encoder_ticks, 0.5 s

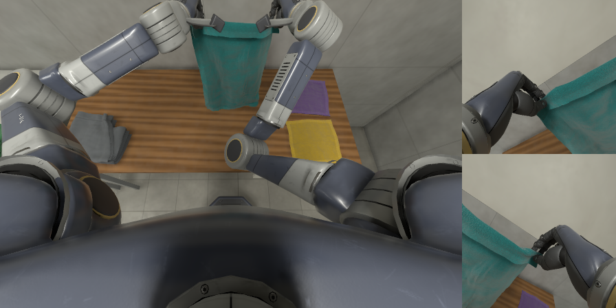R joints -42 54 51 99 -13 -64 -29, 651 -136 1311, 57 8 -82, 82 4 57, 1, tips 13 39 124, 26 53 125, 4 56 128, -13 50 123, -28 49 109. L joints 36 80 -81 98 19 -61 69, 650 97 1310, 57 -9 -82, -82 4 -57, 1, tips 18 -37 125, 23 -54 127, 5 -53 125, -13 -47 122, -27 -49 109. Torso joints 794. Base. Head 0 69. Camera 91 1 1629, 36 0 -93, 0 -100 0
1569,2662,2631,3175,1905,1320,1714,1,13,39,124,26,53,125,4,56,128,-13,50,123,-28,49,109,2455,2958,1130,3158,2260,1354,2838,1,18,-37,125,23,-54,127,5,-53,125,-13,-47,122,-27,-49,109,794,0,0,2048,2047,2831

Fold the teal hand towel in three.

1571,2672,2627,3178,1898,1310,1714,0,19,71,108,20,38,118,5,42,120,-13,48,122,-28,49,109,2454,2970,1133,3160,2271,1349,2837,0,19,-71,108,19,-31,117,4,-44,121,-13,-48,122,-28,-50,109,765,0,0,2048,2048,2830
